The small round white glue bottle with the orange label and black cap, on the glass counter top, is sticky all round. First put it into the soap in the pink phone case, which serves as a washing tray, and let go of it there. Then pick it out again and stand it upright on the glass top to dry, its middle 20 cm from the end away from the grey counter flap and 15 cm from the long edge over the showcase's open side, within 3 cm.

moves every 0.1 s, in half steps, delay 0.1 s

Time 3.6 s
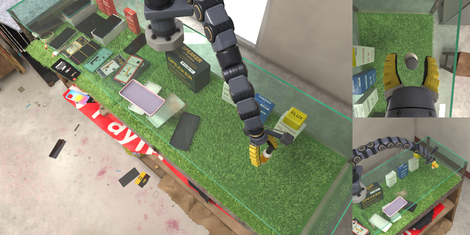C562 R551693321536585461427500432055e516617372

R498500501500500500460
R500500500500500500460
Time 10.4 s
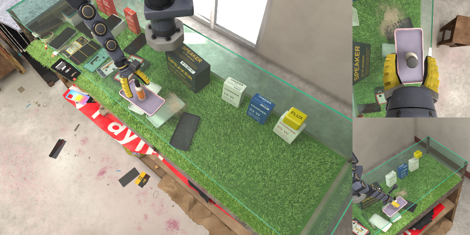C562 R451692385536585461427500432055e412609421

hold
R500498500500500500460
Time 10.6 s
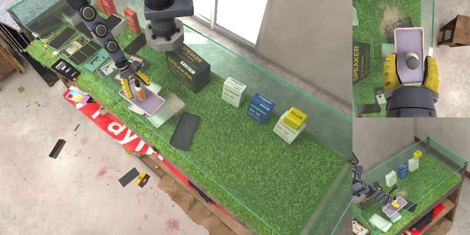C562 R451692385536585461427500432055e412609421

R500500500500500500460
R500500500500500500460
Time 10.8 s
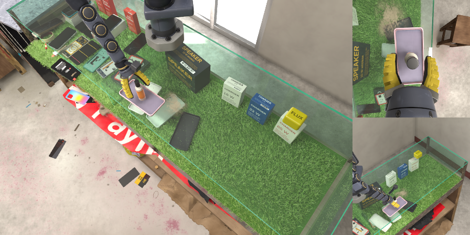C562 R451692385536585461427500432044e412609421

R500500500500500500468
hold
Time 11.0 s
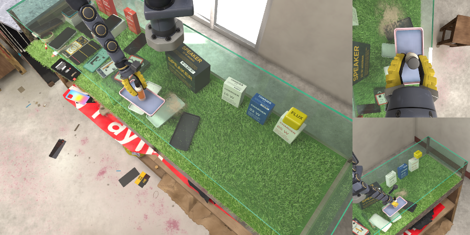C562 R451691385536585461427500432022e412608421

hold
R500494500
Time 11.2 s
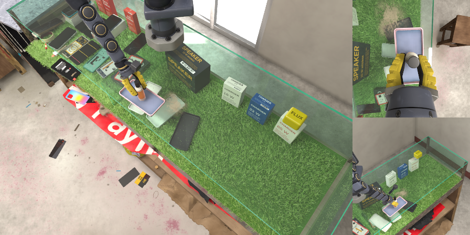C562 R451691385536585461427500432021e412608421

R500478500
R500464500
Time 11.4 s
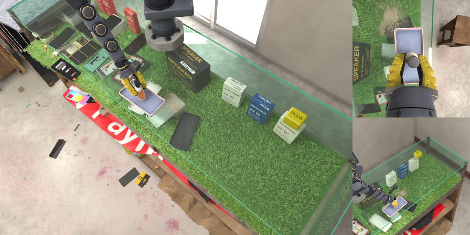C562 R451691385536585461427500432021e412608422

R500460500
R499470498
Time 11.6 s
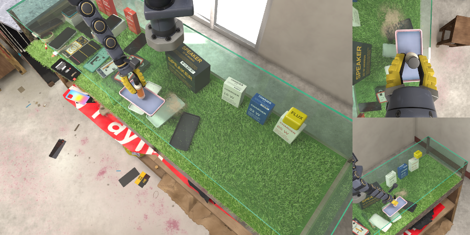C562 R451686385536585461427500432023e414601423

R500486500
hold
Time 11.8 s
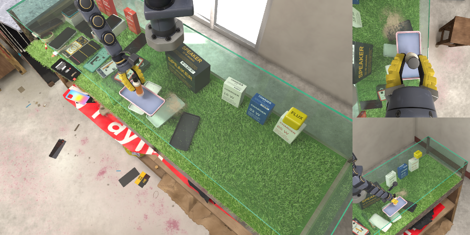C562 R451683385536585461426500432024e415600423

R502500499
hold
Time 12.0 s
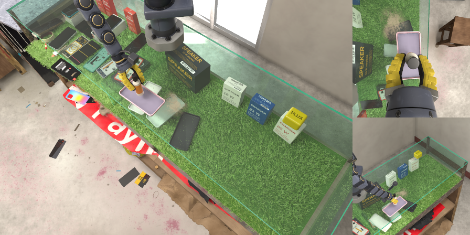C562 R451683385536585461427500432024e415600423

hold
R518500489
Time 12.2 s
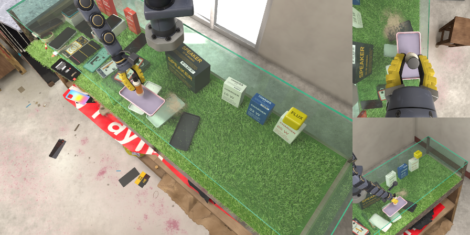C562 R451683385536585461427500432024e415600423

R537500476
R558500460500502500500
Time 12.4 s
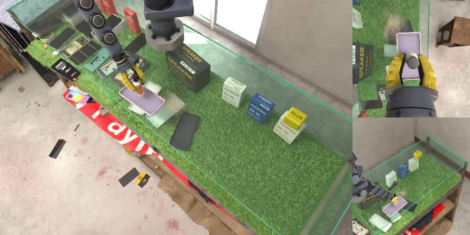C562 R454683383536585461427500432022e417600419

R574500450
R583500445500504500500
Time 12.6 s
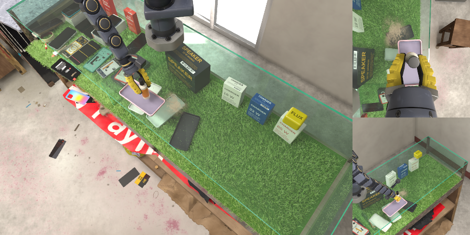C562 R459683380536585461426500433021e420600416

R586500442
R586500440498504501500
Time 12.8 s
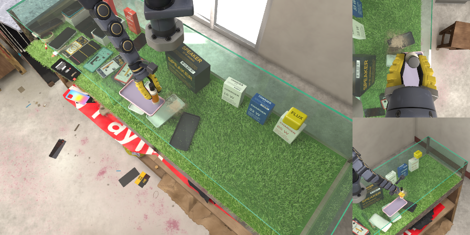C562 R468683374535585461426501433021e428600408

R586500440498506501500e582504441
R588500440500506500500
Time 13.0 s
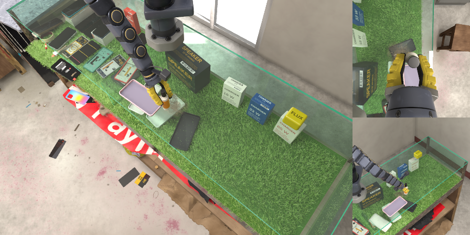C562 R477683367535585460425500434021e437600400

R586500442500506500500
R584500441498506501500
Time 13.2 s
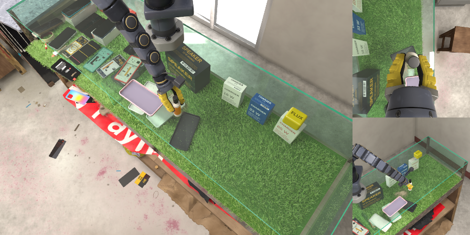C562 R487683361534585460423500436021e447600394

R586500440498506501500
R585500438498506501500
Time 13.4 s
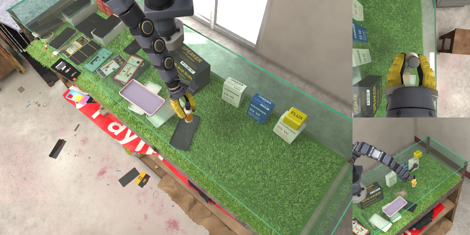C562 R499684353533585459422500438021e464599386

R586500440500506500500
R585498438500506500500
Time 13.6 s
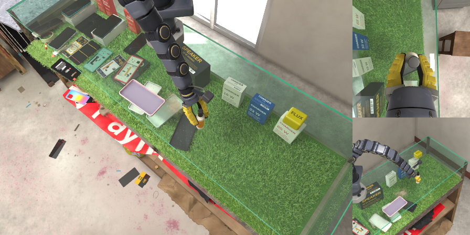C562 R508684347532585458420500440021e476599382

R585498438498506499500
R584496441498506499500
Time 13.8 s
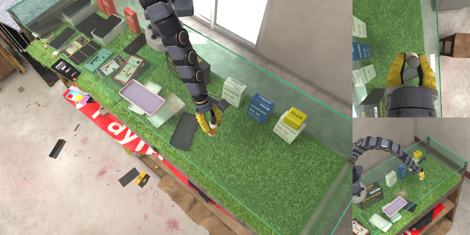C562 R518684340531585458419500441021e488600379

R580498444
R573496448498504499500
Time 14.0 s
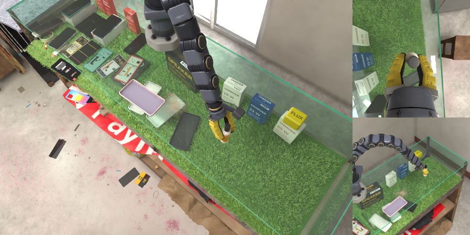C562 R525684335530585457418500443021e495600378

R570498451
R568498451
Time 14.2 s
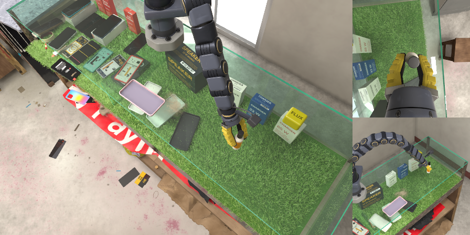C562 R534684329529585456417500444021e508603377

R578500449502502499500e547542483
R591502443
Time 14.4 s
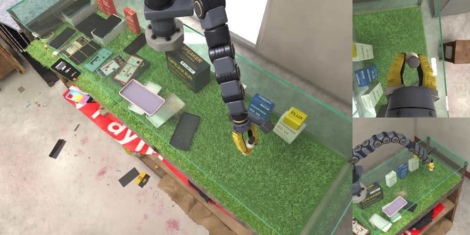C562 R539683325529585456417499444021e511605376

R580510444
R566518452498502499500
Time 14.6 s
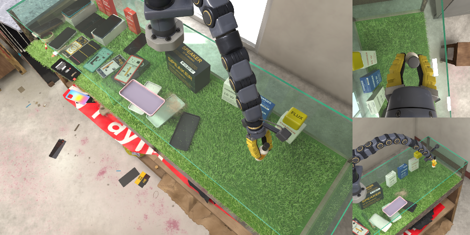C562 R551684318529585457416500445021e518614372

R546526463
R525536477498502501500e523562494
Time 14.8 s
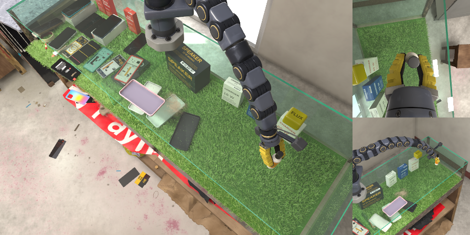C562 R558687314529585456416501445021e521622371

R511534487
R503524495
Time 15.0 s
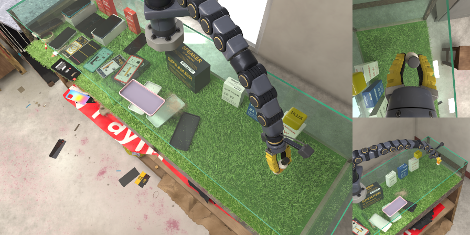C562 R561690312529585456416500446021e523628371

R501514498
hold
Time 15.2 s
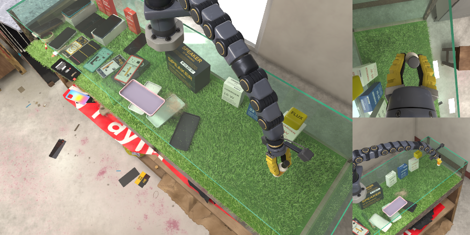C562 R561692311529585455416500446021e523629371

hold
R501508502502500499540
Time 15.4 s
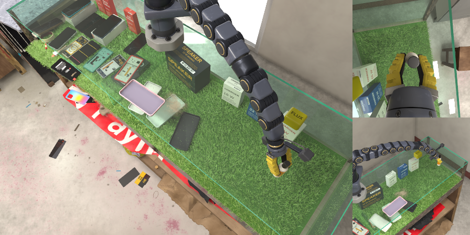C562 R561692311529584455416500446021e523629371

R501508502502500499540
R500504500500500500540
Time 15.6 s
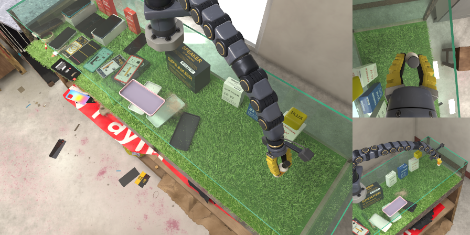C562 R561692311529585455416500446023e523629371

R499498498500500500527
hold
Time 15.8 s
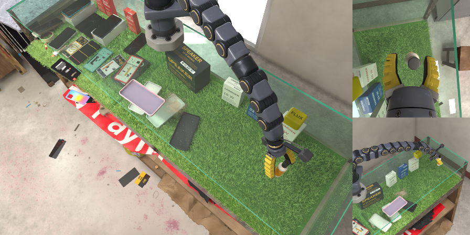C562 R561693311529585455416500446065e523630370

hold
R500498500500500500519
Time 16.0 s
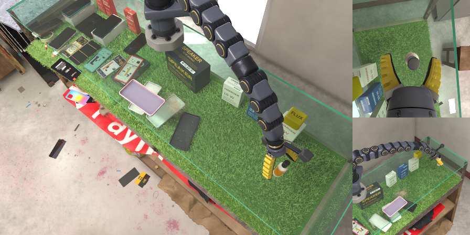C562 R561693311529585456416500446069e523630370

R500486500
R500468500
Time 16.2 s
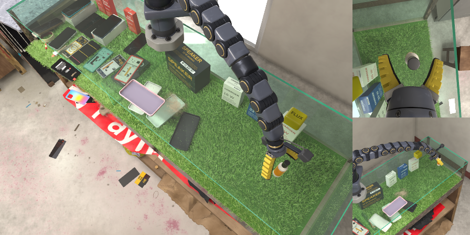C562 R561693311529585456416500446087e523629371

R499444498
R499424498
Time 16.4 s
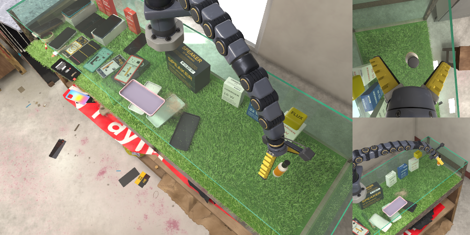C562 R561688311529585456416500446088e523624371

R500414500
R502410499
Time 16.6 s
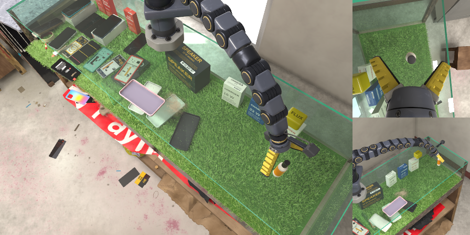C562 R561682311529585456416500446088e523620371

R501424502
R500438500
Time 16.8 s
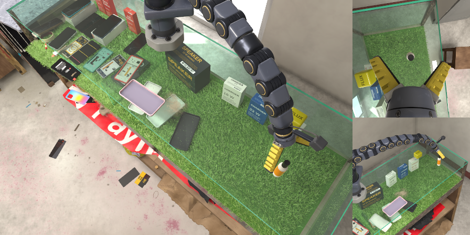C562 R561669311529585456416500446088e522610372

R500466500
R500490500
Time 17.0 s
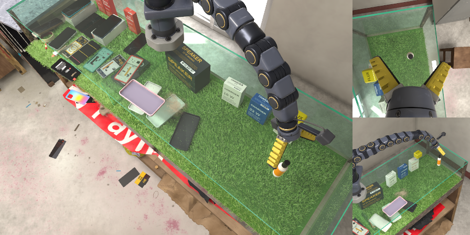C562 R561664311529585455416500446088e522608373

hold
hold
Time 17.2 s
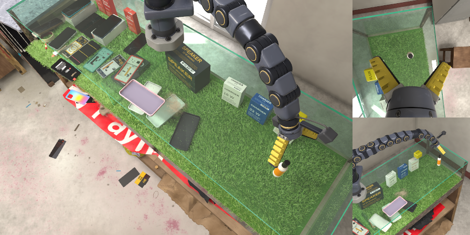C562 R561663311529585456416500446088e522607373

hold
hold
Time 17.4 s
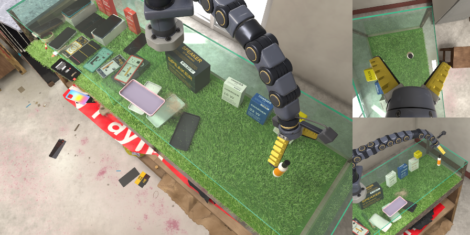C562 R561663311529585456416500446088e522607373

hold
hold
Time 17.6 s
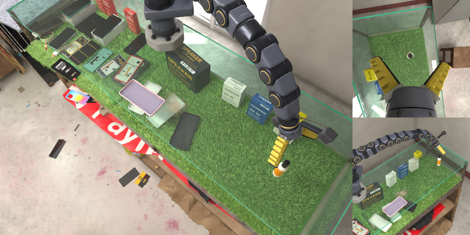C562 R561663311529585456416500446088e522607373

hold
hold
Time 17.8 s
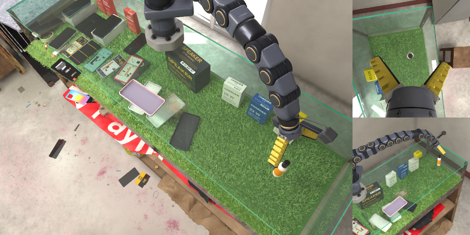C562 R561663311529585456416500446088e522607373

hold
hold
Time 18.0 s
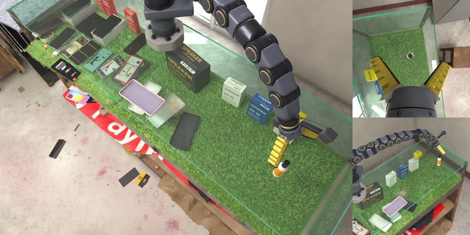C562 R561663311529585456416500446088e522607373

done
